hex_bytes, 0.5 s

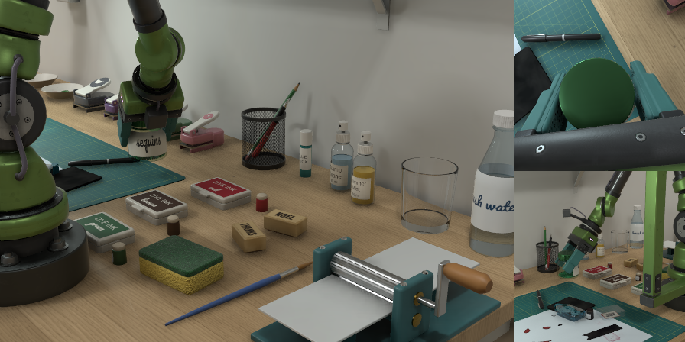R -196 334 1146, -24 77 59, 93 0 37, 65. Camera 414, 0 33 94, 100 1 0

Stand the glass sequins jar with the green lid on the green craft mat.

73D7819AD8447FF7A66AF
